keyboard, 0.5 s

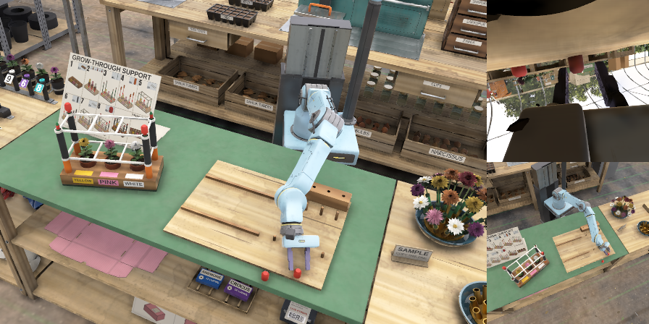R 201 1030 809, 4 60 -80, 100 0 5, 37. Base. Camera 1064, 3 63 78, 100 -5 0

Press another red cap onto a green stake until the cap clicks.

> d2 f6 s8
